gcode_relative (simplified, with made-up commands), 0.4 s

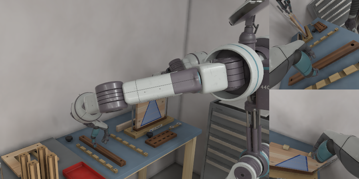R 656 -128 265, 18 1 -98, 96 -23 18, 0, tips 20 47 152, 24 74 155, 9 56 79. L 657 360 56, 2 0 -100, 1 100 0, 48, tips 21 -24 154, 30 -92 155, 6 -93 154. Base. Camera -468 1262 894, 65 -68 -33, -72 -70 3

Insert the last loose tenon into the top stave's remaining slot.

T1 G91 G1 X-0.4 Y0.0 Z5.9 A0.0 B0.0 C0.0 S4.3
T1 M100 (thumb) 0.9 -3.6 1.2
T1 M100 (middle) 0.0 -0.1 6.7
T2 G91 G1 X0.0 Y0.0 Z0.0 A0.0 B0.0 C0.0 S47.7
